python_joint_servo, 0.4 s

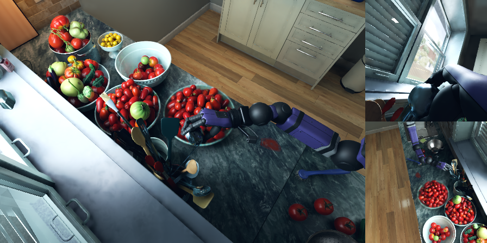R joints -5 10 98 -45 -16 31, 535 278 317, 38 69 -61, 62 31 73, 55, tips 14 12 122, 23 84 123, 6 81 123, -8 29 64, -17 31 56. Torso joints 602. Base. Camera 364 527 929, 32 -38 -86, -78 -63 -1
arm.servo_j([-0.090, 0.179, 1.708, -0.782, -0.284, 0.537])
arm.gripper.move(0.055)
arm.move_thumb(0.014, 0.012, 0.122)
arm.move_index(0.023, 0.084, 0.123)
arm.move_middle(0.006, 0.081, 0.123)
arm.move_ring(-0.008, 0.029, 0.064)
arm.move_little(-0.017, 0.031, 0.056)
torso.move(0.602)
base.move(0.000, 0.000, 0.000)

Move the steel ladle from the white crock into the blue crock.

arm.servo_j([-0.145, 0.196, 1.555, -0.701, -0.192, 0.431])
arm.gripper.move(0.040)
arm.move_thumb(0.016, 0.030, 0.120)
arm.move_index(0.022, 0.071, 0.123)
arm.move_middle(0.006, 0.069, 0.120)
arm.move_ring(-0.009, 0.029, 0.063)
arm.move_little(-0.017, 0.031, 0.058)
